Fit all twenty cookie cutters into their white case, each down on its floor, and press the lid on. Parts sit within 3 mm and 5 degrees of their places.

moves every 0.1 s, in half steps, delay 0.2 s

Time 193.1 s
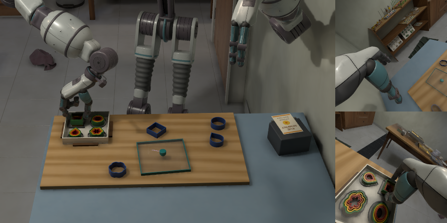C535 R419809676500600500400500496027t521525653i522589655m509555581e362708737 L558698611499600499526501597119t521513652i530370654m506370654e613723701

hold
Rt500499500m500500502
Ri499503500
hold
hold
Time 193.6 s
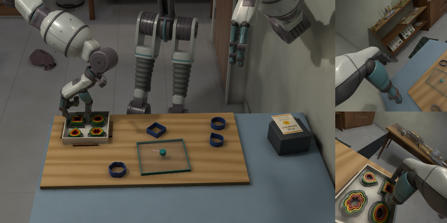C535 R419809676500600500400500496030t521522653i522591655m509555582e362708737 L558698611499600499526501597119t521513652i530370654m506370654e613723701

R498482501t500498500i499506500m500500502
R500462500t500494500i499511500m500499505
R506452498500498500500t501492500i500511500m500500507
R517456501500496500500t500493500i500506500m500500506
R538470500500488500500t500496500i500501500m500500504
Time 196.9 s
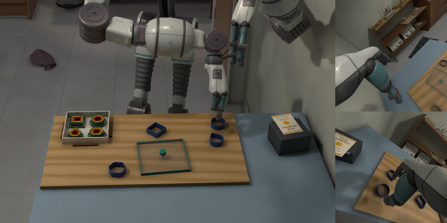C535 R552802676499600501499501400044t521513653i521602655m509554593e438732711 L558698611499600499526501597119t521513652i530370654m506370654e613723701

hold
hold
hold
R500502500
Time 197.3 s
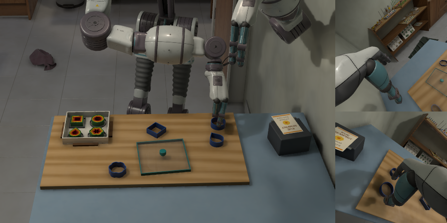C535 R552808675499600500500500400044t521513653i521602655m509554593e438741716 L558697611499600499526501597119t521513652i530370654m506370654e613723701

hold
R500506500
R503516501e502522512
R503524501e503534520
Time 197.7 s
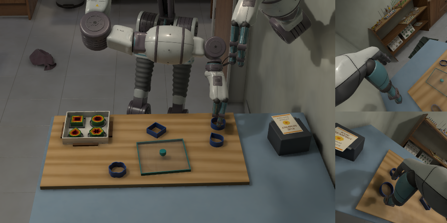C535 R552808675499600500500500400044t521513653i521602655m509554593e438741716 L558698610499600499526501597119t521513652i530370654m506370654e613723701

R501528502e503538522
R499518498e501524516
hold
hold
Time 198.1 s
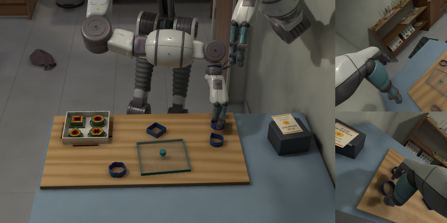C535 R553813676499600500500500400044t521513653i521602655m509554593e439746719 L558698611499600499526501597119t521513652i530370654m506370654e613723701

R500500500
hold
Rt500504500i500496500
Rt500507500i500493500
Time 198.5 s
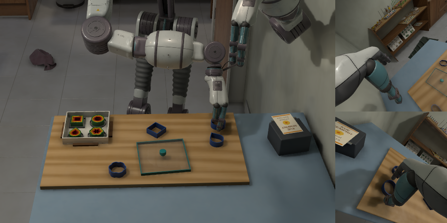C535 R553813676499600500500500400044t521513653i521602655m509554593e439748720 L558698611499600499526501597119t521513652i530370654m506370654e613723701

Rt500505500i500495500
Rt500504500i500495500
Rt500504500i501495500
hold
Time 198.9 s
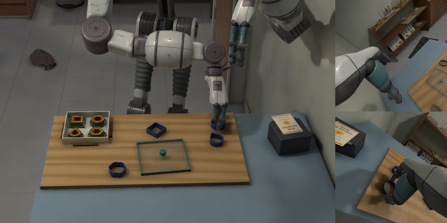C535 R553813676499600500500500400036t521519653i521596655m509554593e439748720 L558698611499600499526501597119t521513652i530370654m506370654e613723701

Rt501500500i500499500
Rt500503500i500496500m500500498
Rt500505499i500494499m500499496
Rt500507499i501493499
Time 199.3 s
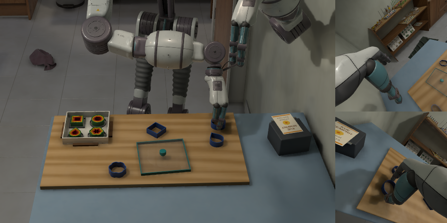C535 R553813676499600500500500400034t522520653i522594655m509554593e439748720 L558698611499600499526501597119t521513652i530370654m506370654e613723701

Rm500500496
Rm500500496
Rm500500496
Rm500500496
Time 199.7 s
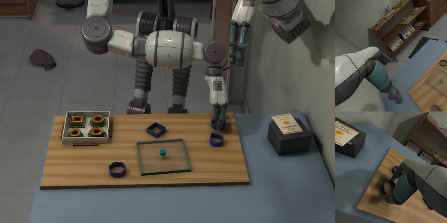C535 R553813676499600500500500400032t521520653i522593655m509553588e439748720 L558698611499600499526501597119t521513652i530370654m506370654e613723701

hold
R500490500m500501497
R500472500
R496456499
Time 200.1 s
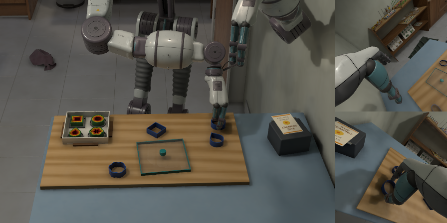C535 R553813676499600500500500400032t521521653i522593655m509554583e439748720 L558698611499600499526501597119t521513652i530370654m506370654e613723701

R489452499500498500500
R473454501500494500500
R451454500500490500500
R424464500502486499500e409446482
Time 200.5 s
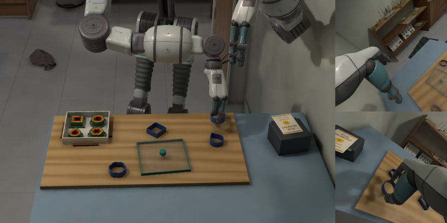C535 R551805676499600500501500400033t521521653i522593655m509554581e437744718 L558698611499600499526501597119t521513652i530370654m506370654e613723701

R401482502502480499500e385440490
R388496500502476499500e370450508
R382502502503474501500e367464524
R382500502502476499500
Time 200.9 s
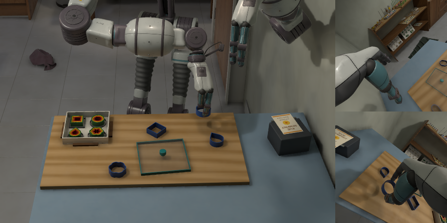C535 R535799676500600499512500401033t521521653i522593655m509554581e420735715 L558698610499600499526501597119t521513652i530370654m506370654e613723701

R384500499502476499500
R384502499502476499500
R384502499500476500500
R384502501502476499500
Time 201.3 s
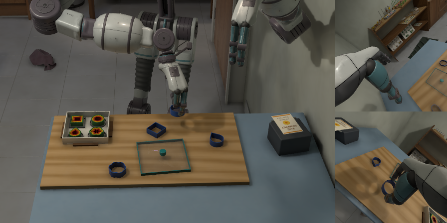C535 R511799676500600500530500405033t521521653i522593655m509554581e393727721 L558698611499600499526501597119t521513652i530370654m506370654e613723701

R384500501502474499500
R384500501502474499500
R384500499502476499500
R384502499502476499500
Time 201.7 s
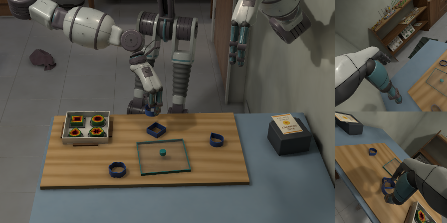C535 R487799676500600500546500411033t521521653i522593655m509554581e370718733 L558698611499600499526501597119t521513652i530370654m506370654e613723701

R384500499500476500500
R384500499500476500500
R384500499503476501500e448420545
R394502500503478501500e463420534
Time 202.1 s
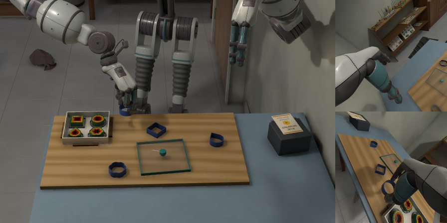C535 R463799677500600499561500421033t521521653i522593655m509554581e353706746 L558698611499600499526501597119t521513652i530370654m506370654e613723701

R413502498502482499500
R436508498502486499500
R460520499503492501500
R478530499503496501500
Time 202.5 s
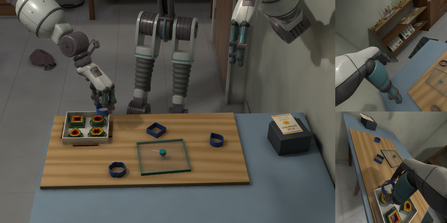C535 R443799677500600500572499431033t521521653i522593655m509554581e344692755 L558697611499600499526501597119t521513652i530370654m506370654e613723701

R491532499t501506500m500501499
R497526499500498500500
hold
hold
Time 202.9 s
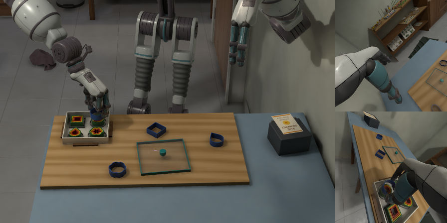C535 R439805677500600501574500433033t521520653i522593655m509555581e344690755 L558698610499600499526501597119t521513652i530370654m506370654e613723701

hold
hold
R500502500502502499500
R498504501504502501500
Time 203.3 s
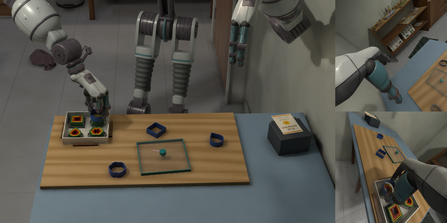C535 R439805677500600500574500433033t522520653i522593655m509555580e344691755 L558698611499600499526501597119t521513652i530370654m506370654e613723701

hold
R500502500
R500504500
R500508500
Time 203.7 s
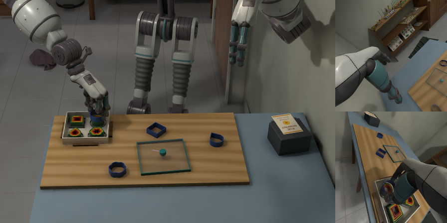C535 R438806677500600502574502433033t522520653i522593655m509555580e345691754 L558698610499600499526501597119t521513652i530370654m506370654e613723701

R500512500
R502512499
R502512499
R500510500
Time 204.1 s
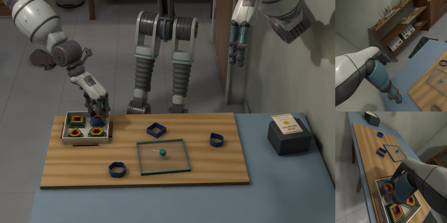C535 R438808677500600502574502433033t522520653i522593655m509555580e345691754 L558698611499600499526501597119t521513652i530370654m506370654e613723701

R500510500
R499510498
R500512500
R500512500
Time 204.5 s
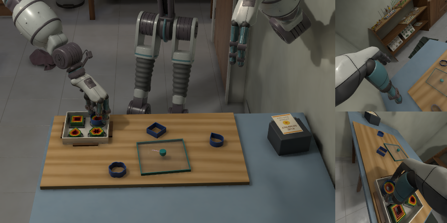C535 R439810677500600502574502433033t522520653i522593655m509555580e345693753 L558698611499600499526501597119t521513652i530370654m506370654e613723701

R500508500
hold
hold
Rt501505500i500496500
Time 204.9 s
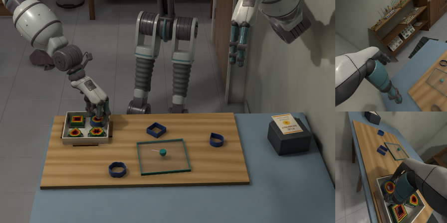C535 R438812677500600502574502433033t522520653i522593655m509555580e346694753 L558698611499600499526501597119t521513652i530370654m506370654e613723701

Rt500502500i500499500
Rt500499500i500501500
hold
Rt500499500
Rt500499500i500501500
Rt500497500i500503500
hold
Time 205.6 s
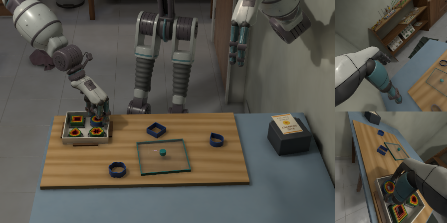C535 R438812677500600502574502433036t522519654i522595655m509555580e346694753 L558698611499600499526501597119t521513652i530370654m506370654e613723701

Rt500499500m500499504
Ri500501500m500500507
Ri500501500m500500507
Rm500500507
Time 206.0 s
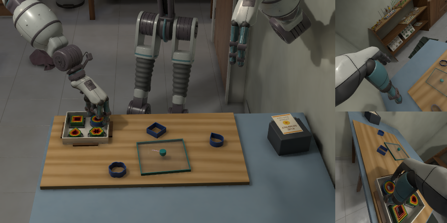C535 R438812677500600502574502433039t522517653i522597655m509555583e346694753 L558698611499600499526501597119t521513652i530370654m506370654e613723701

Rm500499505
hold
hold
R500482500t500499500i500502500
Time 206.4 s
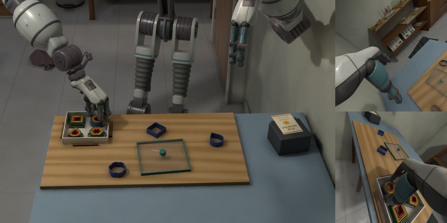C535 R438812677500600502574502433039t522517653i522598655m509554591e346694753 L558698611499600499526501597119t521513652i530370654m506370654e613723701

R502462499
R508450497500502500500
R516454499500506500500m500500501e498480501
R536460494500512500500
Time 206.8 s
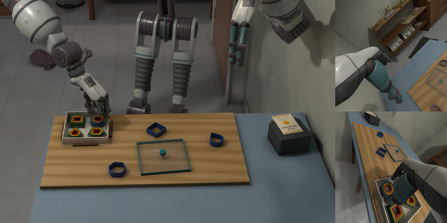C535 R439807676500600502574502432040t522516653i522599655m509554592e345692754 L558698610499600499526501597119t521513652i530370654m506370654e613723701

R558466485500520500500
R584482480502528499500
R603494474500534500500
R611498473498538501500
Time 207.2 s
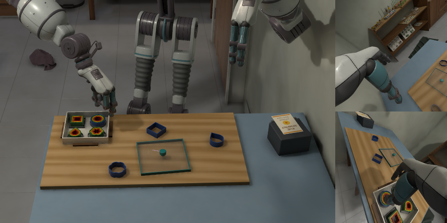C535 R448799675500600503566502425040t522516653i522600655m509554593e346692753 L558698611499600499526501597119t521513652i530370654m506370654e613723701

R613498472498538501500
R613500472498538501500e582564430
R613500472496538501500e595558426
R613502472497538503500
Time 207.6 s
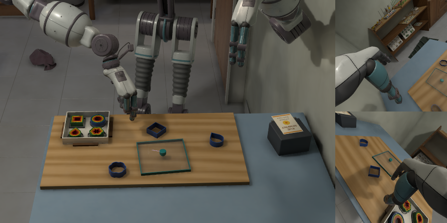C535 R470799669501600503544503410040t522516653i522600655m509554593e357707742 L558698610500600499526501597119t521513652i530370654m506370654e613723701

R614500474499538503500
R616500474498538501500
R616500474498538501500
R614502474499538503500
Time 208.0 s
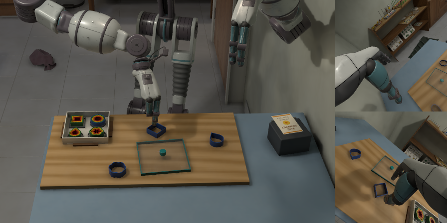C535 R493799663501600503518503402040t522516653i522600655m509554593e377718727 L558698610500600499526501597119t521513652i530370654m506370654e613723701

R614502474499538503500
R614502474497538503500
R614502474497538503500
R614502474499538503500e653526478
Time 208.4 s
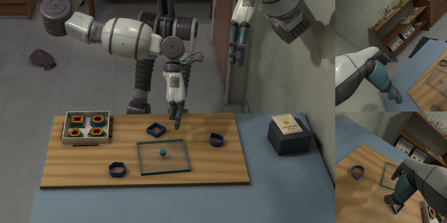C535 R516799657501600502491502400040t522516653i522600655m509554593e404726716 L558698611500600499526501597119t521513652i530370654m506370654e613723701

R612500475498538501500e652522489
R597502480498532501500e635514495
R576502483496524501500e609506499
R551520487499516503500e580510505
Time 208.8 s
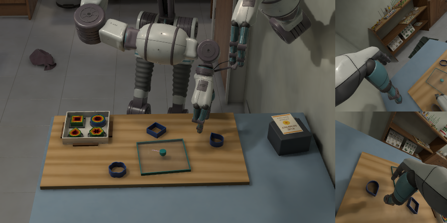C535 R539799652501600501464502407040t522516653i522600655m509554593e435731711 L558698610500600499526501597119t521513652i530370654m506370654e613723701

R533536493498510501500
R516546497498506501500
R506542498
R499528498
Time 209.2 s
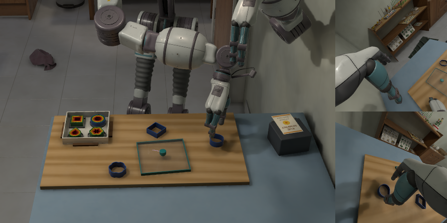C535 R549804650500600501454500411040t522516653i522600655m509554593e453733712 L558698611500600499526501597119t521513652i530370654m506370654e613723701

hold
hold
hold
R502510499
R502522499
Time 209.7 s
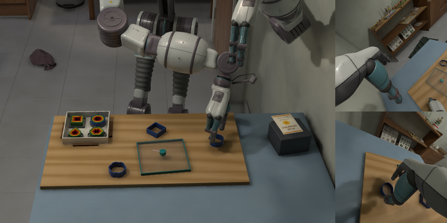C535 R549808649499600500454500411040t522516653i522600655m509554593e455735713 L558698611499600499526501597119t521513652i530370654m506370654e613723701

R500526500
R500522500
hold
R501506502
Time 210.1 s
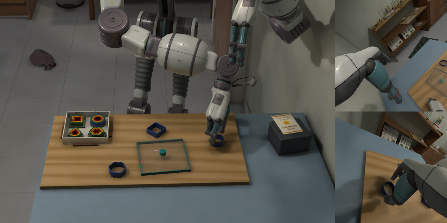C535 R549812649499600500454500411040t522516653i522600655m509554593e456736713 L558698611499600499526501597119t521513652i530370654m506370654e613723701

hold
hold
Rt500502500i500498500
Rt500505500i500495500
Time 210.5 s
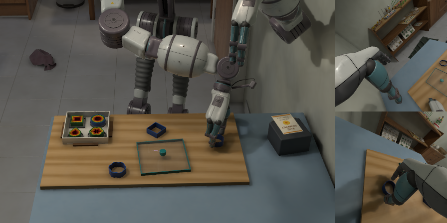C535 R549813650499600500454500411040t522516653i522600655m509554593e456737714 L558698611499600499526501597119t521513652i530370654m506370654e613723701

Rt499509500i500492500
Rt500504500i500495500
Rt500504500i501495500
Rt500503500
Rt500500499i500499500
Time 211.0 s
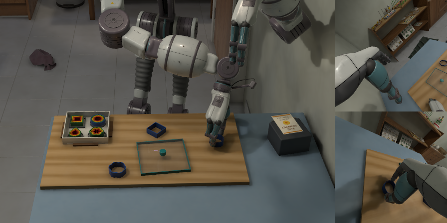C535 R549813650499600500454500411030t521523654i522593655m509554593e456737714 L558698611499600499526501597119t521513652i530370654m506370654e613723701

Rt500503499i500496499m500500499
Rt501505499i500494499m500499496
Rt501506499
Rm500500496
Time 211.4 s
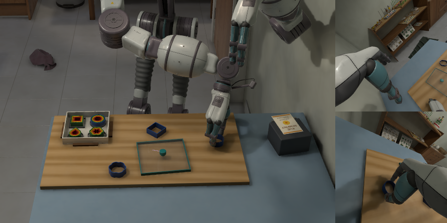C535 R549813650499600500454500411030t521523653i522592655m509554592e456737714 L558698611499600499526501597119t521513652i530370654m506370654e613723701

Rm500500496
Rm500500496
R500496500m500500496
R500480500
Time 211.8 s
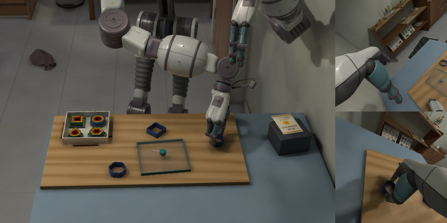C535 R549813650499600500454500411028t522524653i522591654m509553587e456737714 L558698611499600499526501597119t521513652i530370654m506370654e613723701

R500462500m500501497e492490494
R494452500e487486492
R483454499e478484491
R462454500500504500500e461482490
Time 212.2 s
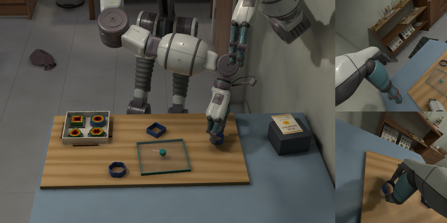C535 R550809650499600500454500411028t522524653i522591654m509554583e455736713 L558698610499600499526501597119t521513652i530370654m506370654e613723701

R442458503502506499500e444486491
R418472502502508499500e425494496
R399490502501510502500e414502502
R391502503501512502500e409500505
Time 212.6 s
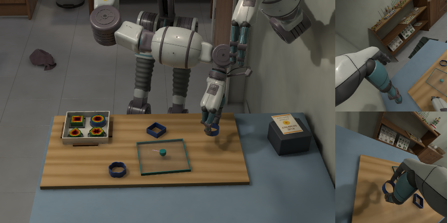C535 R543800650500600500452500412029t522524653i522591654m509554582e447733711 L558698611499600499526501597119t521513652i530370654m506370654e613723701

R393500502500510500500e408466495
R391500503502510499500e407434487
R392500505503512501500e410444495
R390502505503512501500e413474510
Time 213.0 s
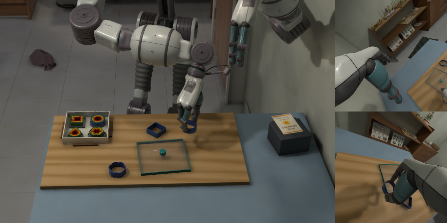C535 R521799651500600500446500416029t522524653i522591654m509554581e428731711 L558698610499600499526501597119t521513652i530370654m506370654e613723701

R392502505503512501500e414492521
R391498501501512502500e413492525
R391500503501510502500e418472521
R392502505500510500500e419454517
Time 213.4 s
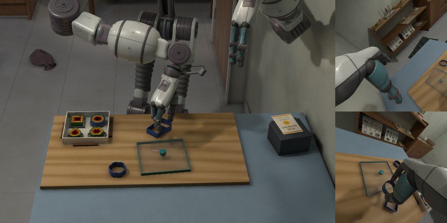C535 R499799652500600500439500421029t522524653i522591654m509554581e409723713 L558698611499600499526501597119t521513652i530370654m506370654e613723701

R393498502500512500500
R393504507503512501500
R392502505503510501500
R391498503500510500500
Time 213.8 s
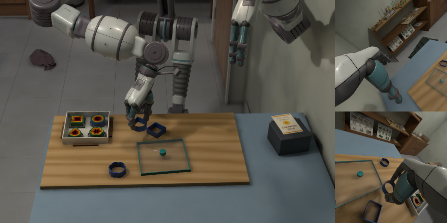C535 R477799652500600500433499426029t522524653i522591654m509554581e392716717 L558698611499600499526501597119t521513652i530370654m506370654e613723701

R391500503500512500500
R392500505500512500500
R393500502503512501500
R393500502503510501500
